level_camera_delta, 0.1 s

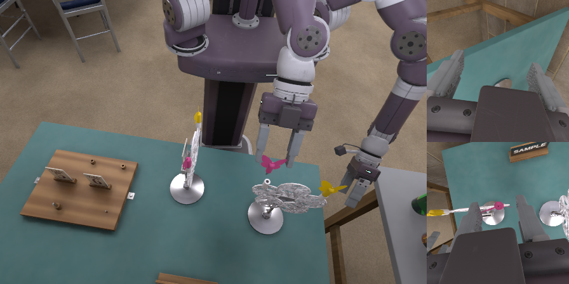R 151 431 245, -8 83 -56, -98 2 18, 51. L 473 733 284, -26 76 -60, -30 -65 -70, 92. Base. Camera 829, 5 84 54, 100 -6 0

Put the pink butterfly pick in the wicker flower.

R510517498500504502497 L500500500500500500500
